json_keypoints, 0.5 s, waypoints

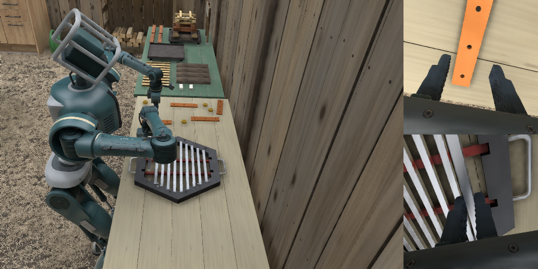R 282 7 94, 0 0 -100, -100 -1 0, 12. L 285 381 87, 1 -1 -100, 3 -100 1, 50. Base. Camera 391 -1133 1037, 8 80 -59, 100 -5 7
{"right": {"points": [282.2, 6.7, 214.2, 298.1, 7.2, 94.2, 266.5, 6.8, 94.2]}, "left": {"points": [283.5, 381.1, 206.6, 285.5, 345.7, 86.8, 283.6, 415.4, 86.4]}, "base": [0.0, 0.0, 0.000]}

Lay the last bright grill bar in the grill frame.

{"right": {"points": [282.3, 7.3, 158.2, 292.2, 7.1, 38.2, 272.2, 6.9, 38.2]}, "left": {"points": [284.0, 382.5, 144.4, 285.6, 347.5, 24.6, 283.7, 416.6, 24.3]}, "base": [-0.1, 0.0, 0.000]}
